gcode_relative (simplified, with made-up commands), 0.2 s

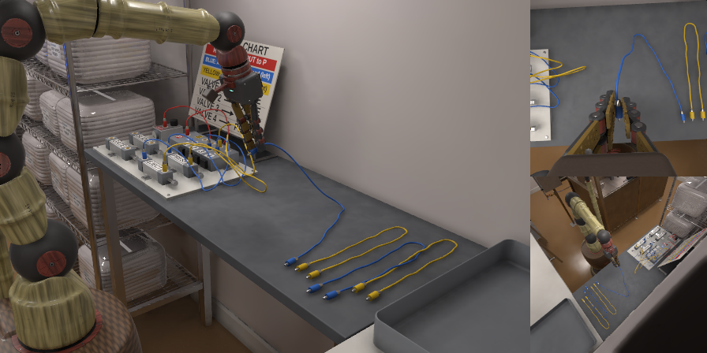R 536 -23 205, 30 0 -96, 3 -100 1, 11. Camera -170 -1027 635, 54 75 -39, 81 -59 0

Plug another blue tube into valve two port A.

G91 G1 X10.7 Y46.0 Z6.2 A-0.1 B-3.1 C1.9 S0.0
